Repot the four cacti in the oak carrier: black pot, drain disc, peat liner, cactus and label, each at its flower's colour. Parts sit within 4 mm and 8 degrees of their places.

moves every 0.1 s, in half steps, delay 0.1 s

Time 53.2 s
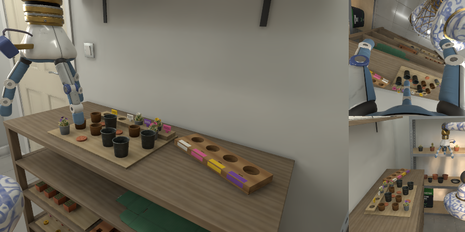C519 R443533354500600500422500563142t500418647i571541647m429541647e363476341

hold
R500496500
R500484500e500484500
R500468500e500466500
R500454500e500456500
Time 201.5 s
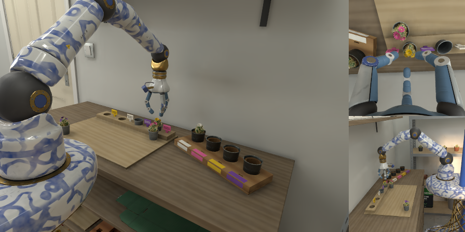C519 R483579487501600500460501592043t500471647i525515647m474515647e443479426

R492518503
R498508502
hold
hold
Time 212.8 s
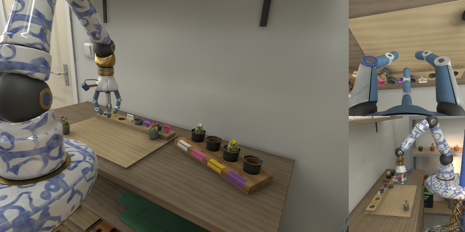C519 R430573465500600500467500594043t500471646i525515647m474515647e420457404

R396502531
R396504531
R398506531
R398510531
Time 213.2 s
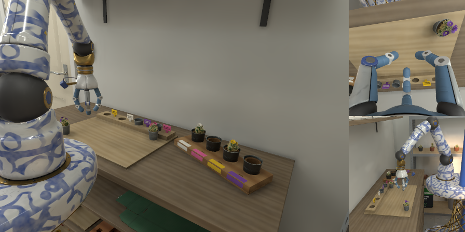C519 R408574471500600499467501594043t500471646i525515647m474515647e412460408

R400512530502500500500e452522525
R411518526
R426522519
R452524513
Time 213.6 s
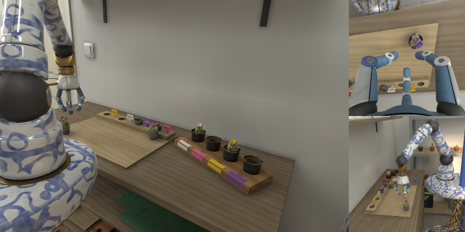C519 R389578477501600500467501594043t500471646i525515647m474515647e403465414

R475522507
R491514504
hold
hold
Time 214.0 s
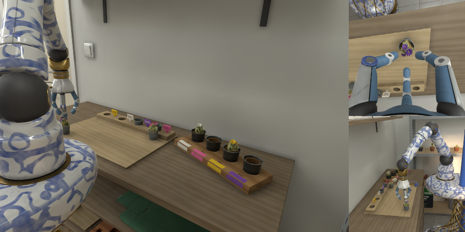C519 R385581478500600500467500594043t500471646i525515647m474515647e401467416

R500500500
R500500500
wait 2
R497504494500486500500
R492508491500472500500
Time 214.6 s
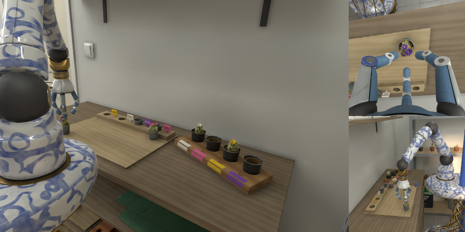C519 R385581478500600500466500594043t500471646i525515647m474515647e401467416

R490512490500466500500
R490516490500466500500
R493524493500476500500
R497530496500488500500
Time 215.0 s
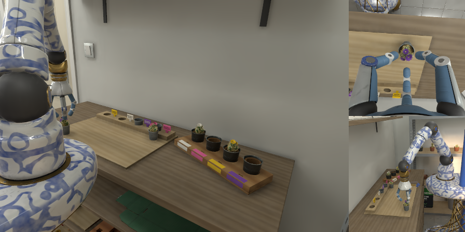C519 R383584476500600500445500583043t500471646i525515647m474515647e401468417

R500528498
R500522498500498500500
hold
R500504500
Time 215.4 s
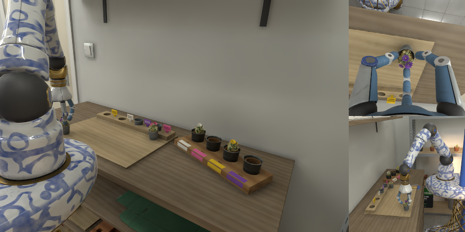C519 R383590475500600500442500581043t500471646i525515647m474515647e401470419

hold
Rt500504500i496497500m505498500
hold
Rt500504500m505498500
Rt500504500i496498500m505497500
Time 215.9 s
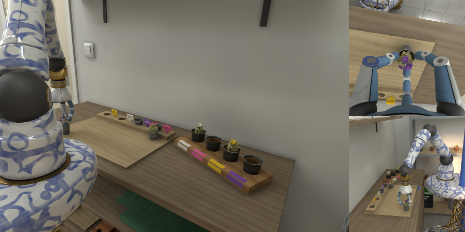C519 R383590476500600500442500581036t500474646i522513647m478513647e401470419

Rt500504500i496498500m504497500
Rt500504500i496498500m504497500
Rt500504500i496498500m505497500
Rt500504500i496498500m505497500
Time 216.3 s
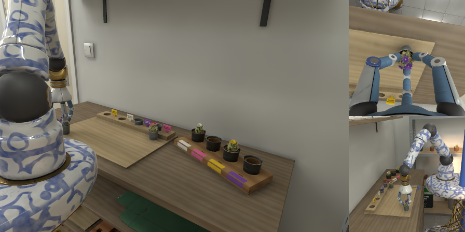C519 R383590476500600500442500581026t500478646i518511647m482510647e401470419

Rt500504500i496498500m505497500
Rt500504500i496497500m505497500
Rt500499500i496497500m501500499
Rt500501500i499499500m502498499
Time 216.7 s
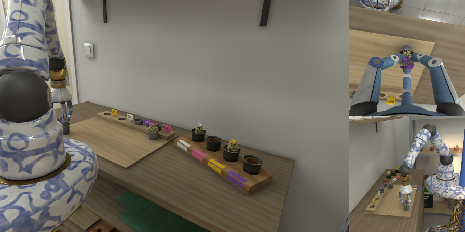C519 R383590476500600500442500581018t500482647i515508647m486508648e401470419

Rt500505498i495497497m507496496
Rt500505498i496499497m506496497
hold
Ri496498498
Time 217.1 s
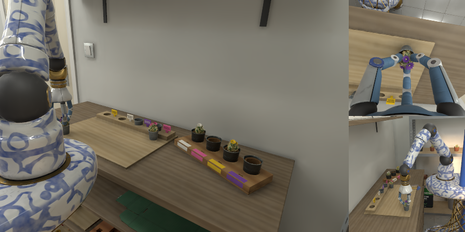C519 R383590476500600500442500581017t500482647i514508646m487508647e401470419

hold
hold
R500484500
R500468500
